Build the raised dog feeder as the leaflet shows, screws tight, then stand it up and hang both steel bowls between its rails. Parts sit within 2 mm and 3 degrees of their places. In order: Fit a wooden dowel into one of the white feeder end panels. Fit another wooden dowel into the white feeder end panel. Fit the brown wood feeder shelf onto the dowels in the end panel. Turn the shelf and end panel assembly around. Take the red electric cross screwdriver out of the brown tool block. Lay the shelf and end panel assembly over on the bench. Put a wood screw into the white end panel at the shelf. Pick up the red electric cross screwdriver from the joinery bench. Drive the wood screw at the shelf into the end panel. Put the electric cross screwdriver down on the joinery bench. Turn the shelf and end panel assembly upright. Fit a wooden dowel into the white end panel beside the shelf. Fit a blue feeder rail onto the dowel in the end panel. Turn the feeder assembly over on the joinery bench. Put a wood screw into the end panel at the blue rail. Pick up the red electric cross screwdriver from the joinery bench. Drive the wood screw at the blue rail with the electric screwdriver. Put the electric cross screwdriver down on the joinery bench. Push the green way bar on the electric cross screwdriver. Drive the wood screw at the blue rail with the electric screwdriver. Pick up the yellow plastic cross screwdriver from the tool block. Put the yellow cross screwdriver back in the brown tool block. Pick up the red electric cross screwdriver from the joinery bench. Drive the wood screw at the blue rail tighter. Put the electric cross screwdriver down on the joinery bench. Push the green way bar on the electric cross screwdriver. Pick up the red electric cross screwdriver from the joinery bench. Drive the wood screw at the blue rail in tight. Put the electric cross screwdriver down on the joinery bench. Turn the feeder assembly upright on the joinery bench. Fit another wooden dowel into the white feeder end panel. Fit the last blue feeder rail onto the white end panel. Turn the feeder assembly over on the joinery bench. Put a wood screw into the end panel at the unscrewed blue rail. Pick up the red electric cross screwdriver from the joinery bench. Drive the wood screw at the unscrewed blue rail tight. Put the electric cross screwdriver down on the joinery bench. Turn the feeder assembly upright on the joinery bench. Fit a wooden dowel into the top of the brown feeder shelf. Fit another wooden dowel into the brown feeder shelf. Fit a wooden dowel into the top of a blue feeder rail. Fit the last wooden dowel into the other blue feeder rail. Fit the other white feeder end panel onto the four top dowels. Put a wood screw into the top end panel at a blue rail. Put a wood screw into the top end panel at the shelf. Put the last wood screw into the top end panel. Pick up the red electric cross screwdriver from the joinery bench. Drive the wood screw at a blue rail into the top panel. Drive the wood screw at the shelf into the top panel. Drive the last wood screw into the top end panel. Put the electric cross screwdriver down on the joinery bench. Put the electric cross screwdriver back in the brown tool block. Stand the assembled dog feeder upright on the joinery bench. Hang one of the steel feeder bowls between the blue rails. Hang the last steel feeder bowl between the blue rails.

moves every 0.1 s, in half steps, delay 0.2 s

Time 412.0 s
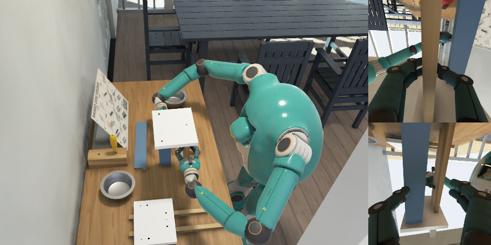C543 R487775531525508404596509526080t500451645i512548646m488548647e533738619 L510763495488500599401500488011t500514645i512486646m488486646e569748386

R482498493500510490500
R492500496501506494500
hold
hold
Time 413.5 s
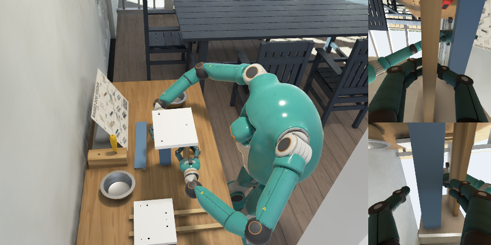C543 R482775521513502401599497513080t500451645i512548646m488548647e532741616 L510763495488500599401501488011t500514645i512486646m488486646e569748386

R503500483
R502500493
hold
hold
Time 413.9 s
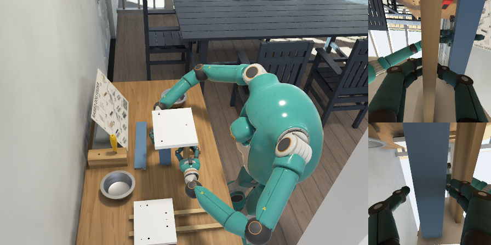C543 R483775516513502401599497513080t500451645i512548646m488548647e531742614 L510763495488499599401501488011t500514645i512486646m488486646e569748386

Rt500506500i500495500m500495500
hold
Ri500495500m500495500
Ri500495500m500495500
Rt500504500i500495500m500495500
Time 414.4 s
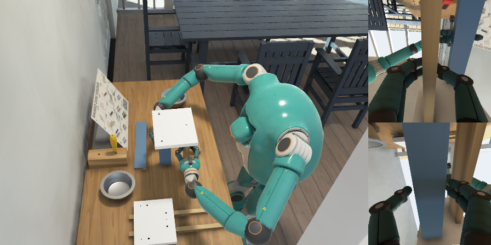C543 R483775516513502401599497513071t500456645i512544646m488544647e531742614 L510763495488499599401501488011t500514645i512486646m488486646e569748386

Rt500505500i500495500m500495500
Rt500505500i500495500m500495500
Rt500505500i500495500m500495500
Rt500505500i500495500m500495500
